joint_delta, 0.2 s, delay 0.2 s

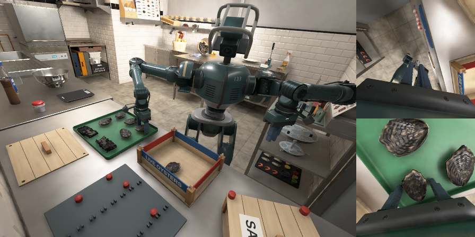R joints 72 105 -86 134 -96 77 71, 260 -405 20, 1 1 -100, -66 -75 -1, 71. L joints 111 54 -95 119 -74 94 -89, 379 202 166, 1 0 -100, 44 -90 1, 14. Torso joints 381. Base. Camera 974 -116 543, -85 -11 -51, -17 98 8

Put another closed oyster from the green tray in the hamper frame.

R500501500500500500500480 B500500500
